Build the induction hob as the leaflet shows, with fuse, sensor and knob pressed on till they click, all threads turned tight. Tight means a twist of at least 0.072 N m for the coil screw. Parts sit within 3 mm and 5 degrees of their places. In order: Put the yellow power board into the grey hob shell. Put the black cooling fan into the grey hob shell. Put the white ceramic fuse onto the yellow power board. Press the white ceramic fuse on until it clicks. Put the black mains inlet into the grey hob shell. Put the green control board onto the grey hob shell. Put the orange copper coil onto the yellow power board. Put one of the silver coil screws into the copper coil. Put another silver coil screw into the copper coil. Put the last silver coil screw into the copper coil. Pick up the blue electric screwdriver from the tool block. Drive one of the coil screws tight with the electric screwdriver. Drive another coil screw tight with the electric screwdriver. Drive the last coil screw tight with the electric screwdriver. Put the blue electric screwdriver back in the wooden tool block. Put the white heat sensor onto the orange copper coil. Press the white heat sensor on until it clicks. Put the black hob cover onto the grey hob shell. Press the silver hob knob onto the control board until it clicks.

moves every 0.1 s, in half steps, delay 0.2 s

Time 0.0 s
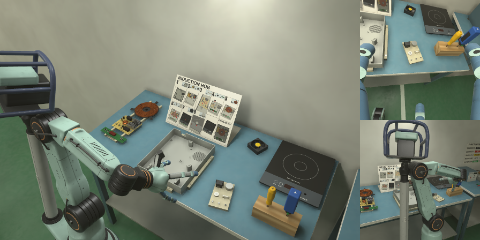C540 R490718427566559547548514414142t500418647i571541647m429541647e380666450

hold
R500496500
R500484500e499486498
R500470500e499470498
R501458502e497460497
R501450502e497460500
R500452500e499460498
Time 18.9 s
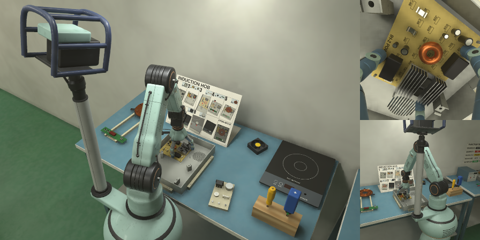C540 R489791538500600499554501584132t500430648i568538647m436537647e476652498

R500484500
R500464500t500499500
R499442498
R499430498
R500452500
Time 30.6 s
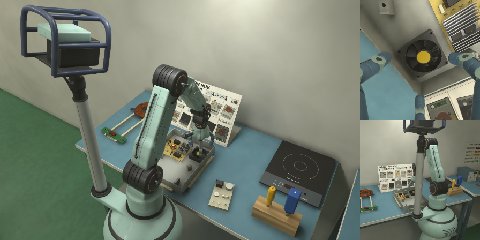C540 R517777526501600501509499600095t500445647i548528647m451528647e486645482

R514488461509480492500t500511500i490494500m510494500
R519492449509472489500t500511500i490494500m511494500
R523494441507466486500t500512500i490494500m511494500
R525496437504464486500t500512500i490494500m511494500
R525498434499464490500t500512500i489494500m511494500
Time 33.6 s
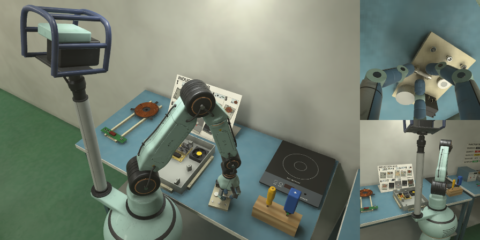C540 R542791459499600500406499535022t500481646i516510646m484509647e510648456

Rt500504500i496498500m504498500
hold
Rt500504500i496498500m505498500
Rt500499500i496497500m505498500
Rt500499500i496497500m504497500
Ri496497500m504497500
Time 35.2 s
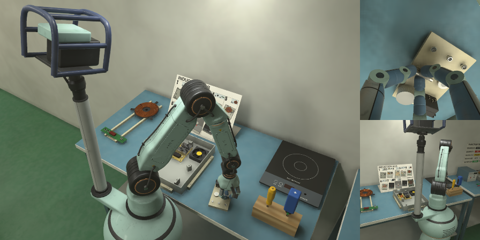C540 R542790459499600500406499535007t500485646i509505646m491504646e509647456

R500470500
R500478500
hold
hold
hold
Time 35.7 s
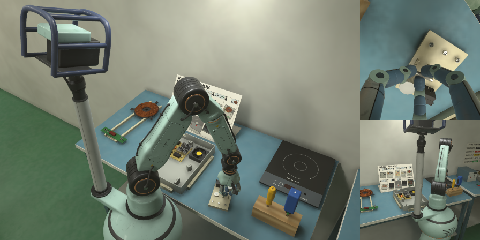C540 R542784459499600500406499535007t500486646i509505646m491504646e504643455

R497490503
R492480507
R477474522500502500500
R460476542500504500500
R444480561500506500500
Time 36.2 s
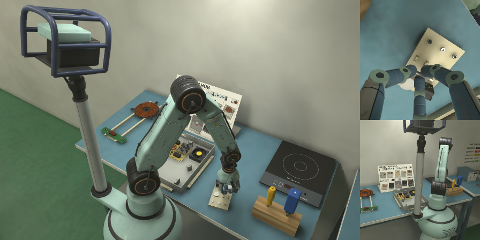C540 R541781460499600500406499535007t500486646i509505646m491504646e502642454

R432488572498508501500
R428496575500508503500
R428500575501508502500
R429500577503508500500i492498497m508498496
R427500578501508502500
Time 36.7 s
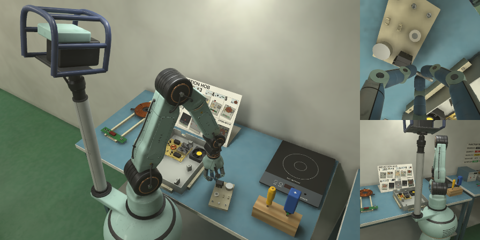C540 R523777480500600498409500541007t500486646i509505646m491504646e488637462

R427500578501508502500
R427500578503506503500
R426500577503508503500
R428500575501508502500
R427500578501508502500
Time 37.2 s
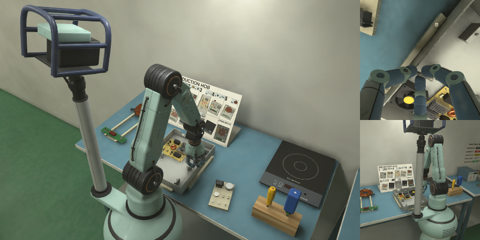C540 R504777501500600499412500548007t500486646i510506647m492505646e479637470

R427500578503508503500
R429502577503508503500i491497495
R431502576501506502500
R432506572501506502500
R437512568501506502500
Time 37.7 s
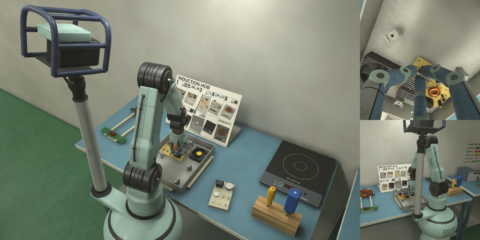C540 R485777522500600498416501554007t500486646i509506646m491505646e472640480

R444522561501506502500
R454532550500506503500
R469542535
R484546519501502502500
R492532507
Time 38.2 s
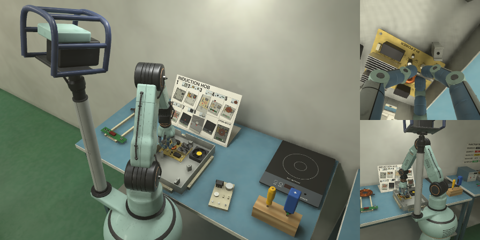C540 R472784536499600498418501558007t500486646i509506646m491505646e467647493

hold
hold
hold
R503506500503496500500
R504512499504492502500t500503499i493498497m507498497
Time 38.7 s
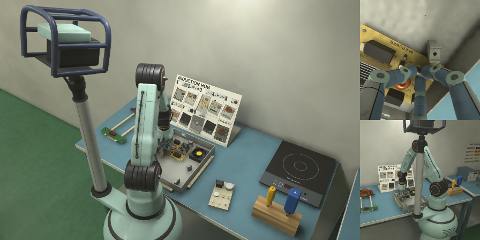C540 R471788537499600499419500558007t500486646i509506646m491505646e467649496

R503510497501494502500t500501499i498499499m502499499
Rt500499500i501501500m499501500
Rt500497500i503502500m497502500
hold
hold
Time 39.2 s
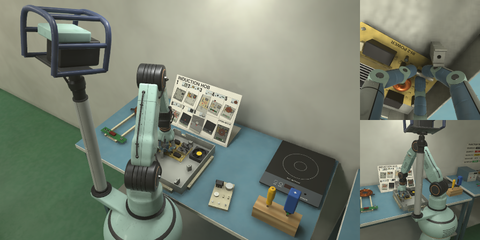C540 R472790537498600500417499555010t500485646i511506647m490506647e468650497

R500496500500502500500i501500500
R498484501500510500500t500498501
R497472503500522500500i501500500m499500500
R497472505500540500500t500501500i502501500m497501500
R495480507499554498500t500501500
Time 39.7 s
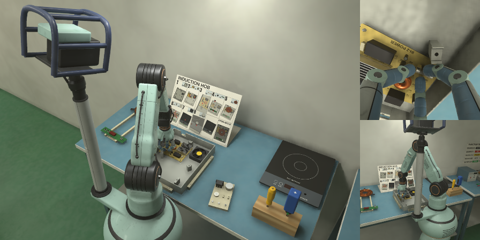C540 R471788537498600500420499560014t500483646i512507646m488507647e467649496

R497488508499554498500i502501500
R497490505497544500500
R498492504498530501500t500499501
R498496504500518500500
R498498501500508500500
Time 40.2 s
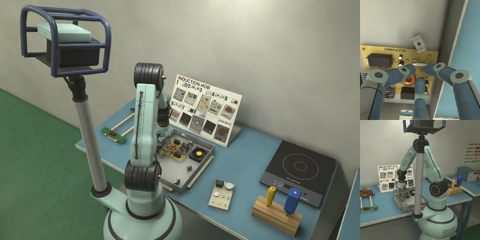C540 R471783538499600499452501588017t500484646i514509646m485508647e466647493

hold
R500500500500500500500
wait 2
Rt500506500i496498500m505497500
hold
Rt500506500i496498501m505497500
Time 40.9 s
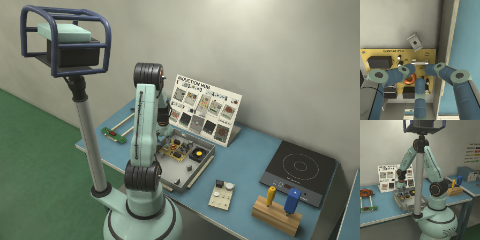C540 R470783539499600499457501590016t500484647i514508646m486508647e466646493

Rt500506499i496497500m505497499
Rt500506500i496497500m505497500
Rt500505500i495497500m505497500
R500502500t500504500i495497500
R499512498t500503498i497498498m503498498
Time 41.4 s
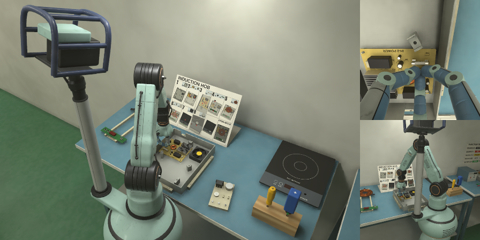C540 R470783539499600499457501590001t500493647i508505647m493504648e466646493

R499522498t500506497i494496496m507496496
R500524500
R500520500t500506498
R500514500
R500510500t500511495i488493493m513492492
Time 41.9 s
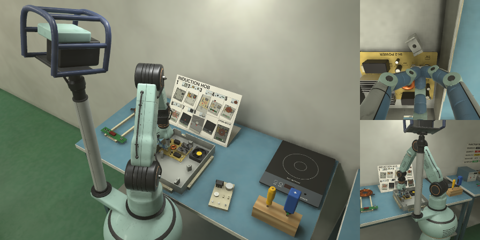C540 R470787539499600499457501590000t500494647i507504647m494504647e466649496

R500514500t500522485i474485479m527483478
R500516500t500532475i464478463m537477461
Rt500532474i463478461m538477459
Rt500531475i464478462m537477460
hold
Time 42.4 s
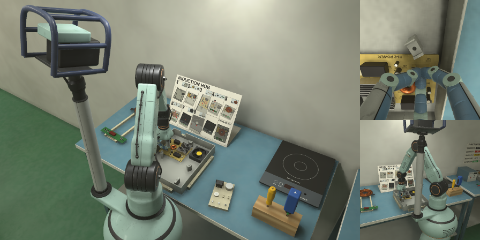C540 R470789538499600499457501590000t500496646i505505646m495505647e466650497

hold
R501494502
R501474502
R501448502
R500434500
R499456498
hold
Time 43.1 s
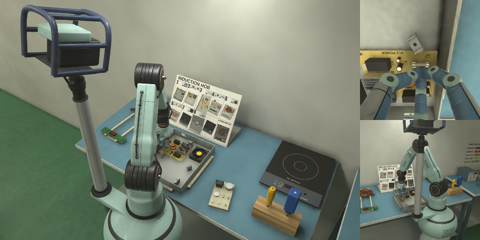C540 R470783539499600499457501590000t500496646i505505646m495505647e466647493

hold
hold
R506498492502500499500t500527479i467480467m534479465
R517498480502498499500t500516487i478486479m523485478
R531500463504496499500t500492497i501500495m499500494
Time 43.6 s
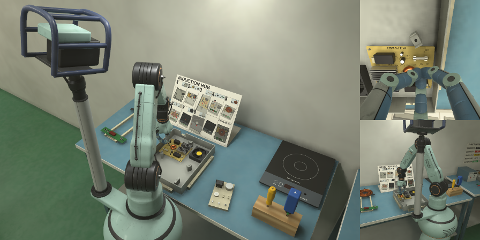C540 R470778539499600499457501590000t500496646i505505646m495505647e465644489

R545502445506496498500t500480499i519512501m480511500
R556500430504494499500t500476501i521513502m478513502
R563500420502492499500t500481502i518511503m482511503
R566500417500492497500t500491501i508504501m492505501
R569500417499492496500m498501500
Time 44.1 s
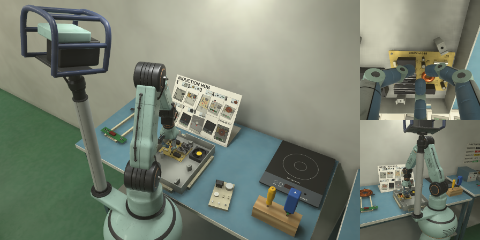C540 R480777527500600503453498588028t500478645i519512646m481512646e469640481

R569500417497492497500
R569500417496492498500t500501500
R573500422496492498500t500501501i500499500m500499500
R575500425497492497500
R580500431497494497500i499499500m501499500
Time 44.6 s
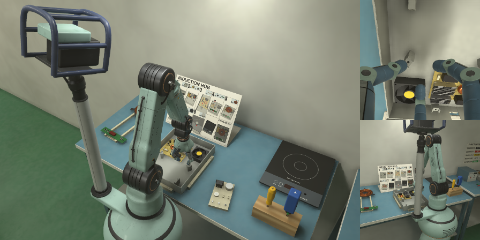C540 R499777502501600503446498584045t500469646i526516647m474516647e478636468

R586500434497494497500
R589502441496492498500
R592502447494492500500
R588500458494492500500
R578500468496494501500
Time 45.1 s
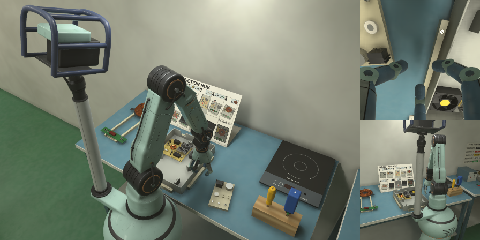C540 R518777486501600502441499581043t500470647i526515646m474515647e485636463

R555500479497496503500
R534500487
R515500495497498500500
R504500499
hold
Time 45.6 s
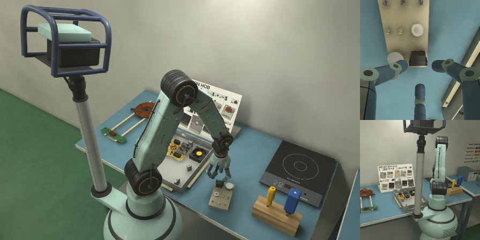C540 R536777478499600500437499578043t500470647i526515646m475515647e495640461

hold
R500528500
R497554500500496500500
R498556501
R500540500
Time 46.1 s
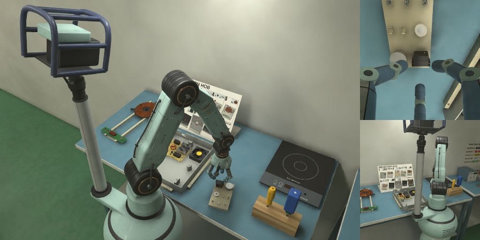C540 R536779478499600499437500577043t500470647i526515646m475515647e497641462

R500522500
hold
R500500500
Rt500506500i496498500m504497500
hold
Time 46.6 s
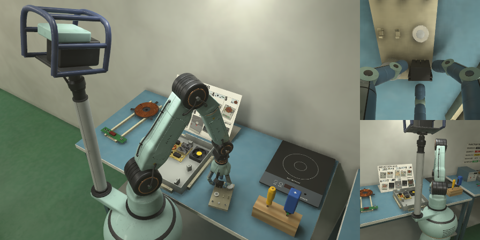C540 R536789478499600499435500576043t500470647i526515646m475515647e504646466

Rt500506500i496498500m504497500
Rt500506500i496498500m504498500
Rt500501500i500499500m504498500
Ri501499500m505498500
Rt500499499m504498500
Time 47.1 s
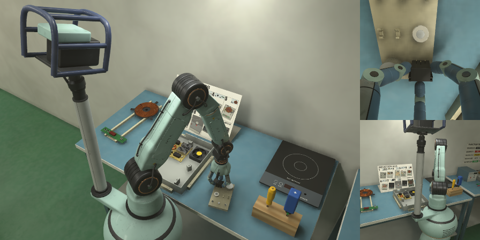C540 R536789478499600499435500576032t500477647i522514647m480511647e503646466

Rm504497500
Rm504497500
Rm505497500
Rm505498500
Rm505497500
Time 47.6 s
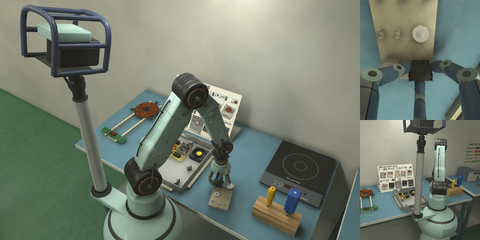C540 R536789478499600499435500576029t500475647i523513647m486507647e503646466

Rt500504499i494497498m504498498
Rt500508497i489494495m506496495
R500498500t500510496i486492494m508495494
R500484500i488492495
R500470500
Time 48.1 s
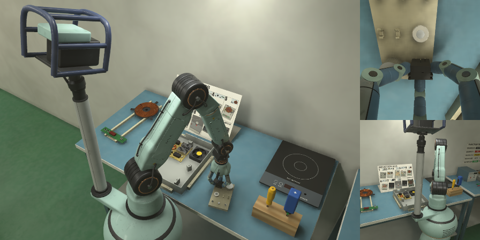C540 R536789478499600499435500576023t500477646i521513646m490505646e503646466

R500456500i490491495m509496495
R499452498t500509496
R500468500t500510496i489490495
R500490500i489490494
Ri488490494m509495495
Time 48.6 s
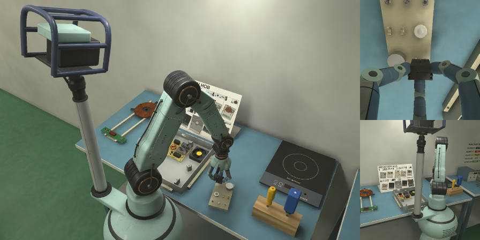C540 R536779478499600500435500576022t500477646i521513646m490505645e497641462

Rt500510496
R500498500t500511496i487489494
R498490504i487489493m510495494
R493484514500502500500
R482482537500504500500t500512495i487488493
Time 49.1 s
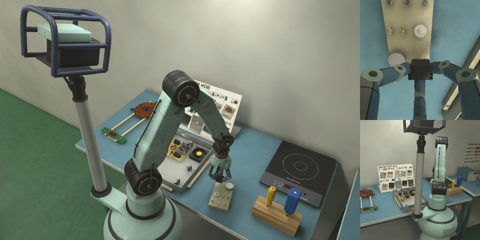C540 R536778478499600499435500576022t500477646i521512646m491505645e495640461

R471484559498506501500
R460488579497506500500i486488492m510494494
R454492590498508501500t500513495i485488492
R453496596498508501500
R452500597497508503500
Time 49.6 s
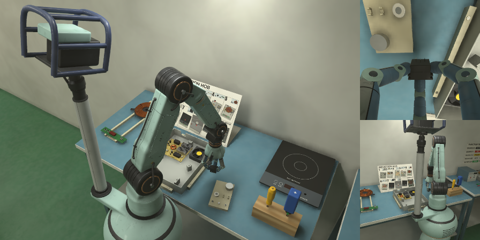C540 R529774492499600498439502579022t500477646i521512646m491505645e490639465

R450502596500508503500
R452502597500508503500
R453500596500510503500t500513494i486487492
R452500597498510501500
R452500597498508501500
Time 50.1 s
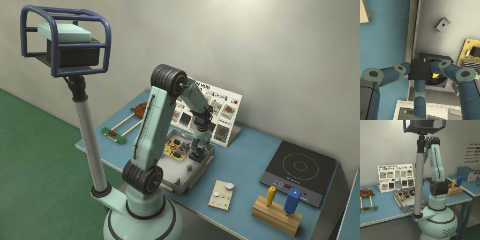C540 R516774518498600495445503584022t500477646i521512646m491505645e485642477

R453500596500508503500
R452502594500508503500m509495495
R453502593500508503500
R457502588500508503500
R460504579500508503500
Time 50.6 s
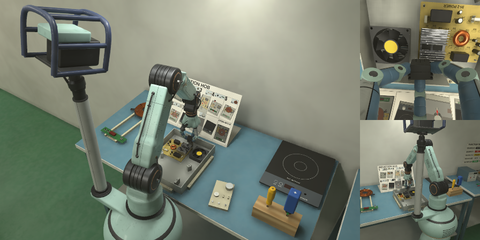C540 R503774547496600492453505588022t500478646i521512646m491505645e480651494

R465512570500506503500
R472516556500504500500
R483512533500502500500i485486491m508495495
hold
hold
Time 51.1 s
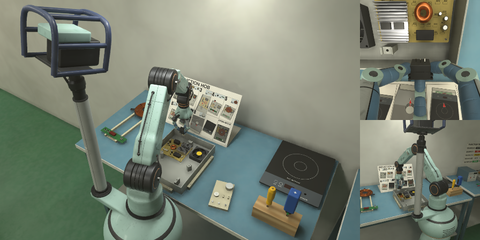C540 R494777563495599491457506590022t500478646i521512646m491505645e478659504

hold
R500508500501502502500i486486491m507495496
R501516502500504500500
R503520500
R502518499
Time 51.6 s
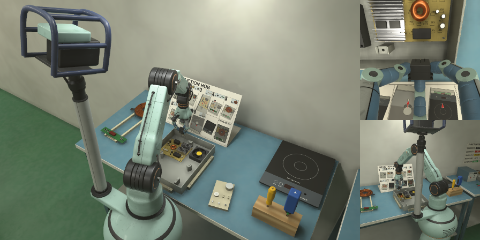C540 R495779563495599492458505591022t500477646i521512646m491505645e478660505

R499518498
R500518500
R500520500
R500518500t501513494i486486492m506496497
R500510500
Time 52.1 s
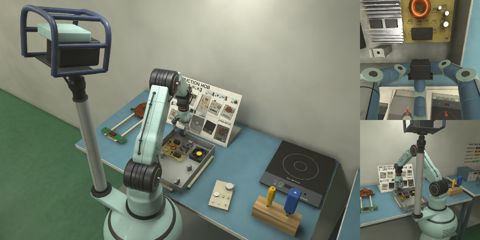C540 R495784563495599491459506591022t500477646i521512646m491505645e479663507

hold
R499500498
hold
Rt501510496i489490494m505497498
Rt500503498i496496498m502499499
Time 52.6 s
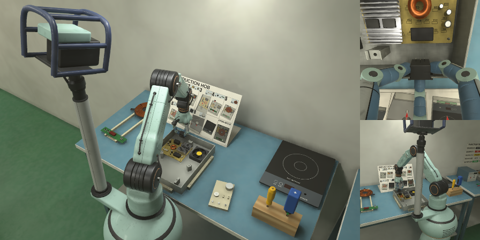C540 R495785563495600492459506591022t500477646i521512646m491505645e479663508

Rt500499500i501500500m499500500
Rt500497500i503501500m497501500
Rt500495500i504502500m496502500
Rt500493500i506503500m485509500
Rt500496500i504502500m487508501
Rt500500501i499500500
R501498502
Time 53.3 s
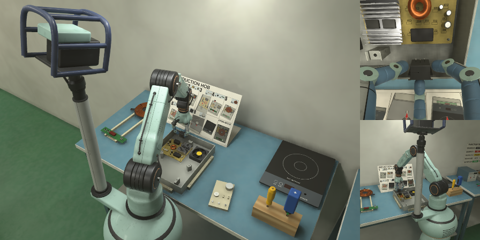C540 R495785563495600491459506591041t500470646i527515646m479512646e479663507

R501490502t500501500
R500480500
R500466500
R500462500
R500474500
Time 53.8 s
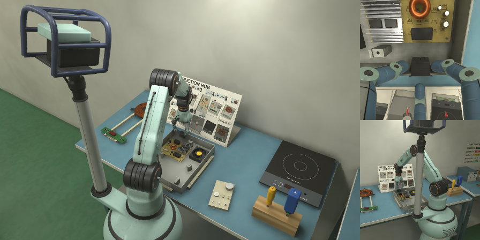C540 R495781563495600492459506591041t500471646i525514646m475514646e478661506

R500492500
hold
hold
hold
B500502500
B499506500
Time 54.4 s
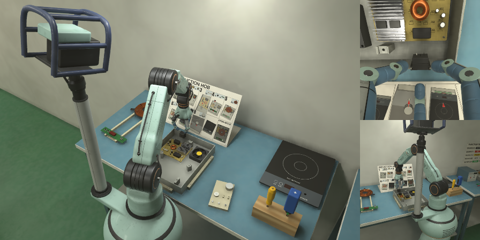C540 R495778563495600492459506591041t500471646i525514646m475514646e478659504

B498510500
R497500500 B497514500
B497518500
B497521500
B496525500
